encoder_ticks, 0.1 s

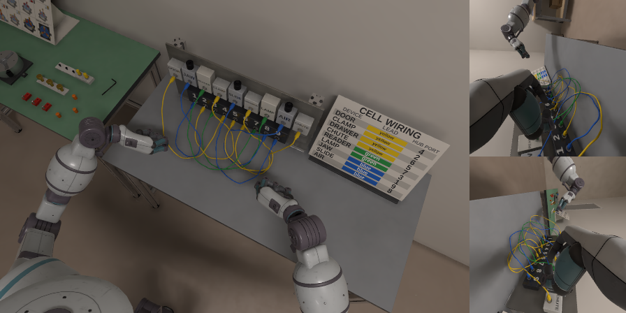R joints 55 51 -21 123 75 -56 -70, 702 -183 235, 78 12 -62, -11 99 6, 6, tips 24 40 133, 26 77 135, 9 55 93. L joints 40 39 5 119 80 -72 -90, 690 288 198, 78 -13 -61, 12 99 -6, 6, tips 24 -40 133, 26 -77 135, 9 -55 93. Torso joints 442. Base. Camera 300 -236 1279, 37 20 -91, 46 -89 0
2675,2630,1813,3450,2896,1414,1253,6,24,40,133,26,77,135,9,55,93,2503,2496,2106,3400,2958,1231,1025,6,24,-40,133,26,-77,135,9,-55,93,442,0,0,2048

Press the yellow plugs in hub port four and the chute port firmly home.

2640,2653,1833,3479,2911,1428,1250,6,25,40,133,26,77,135,9,55,92,2475,2517,2156,3385,3013,1213,985,6,24,-40,133,26,-77,135,8,-54,93,442,0,0,2048
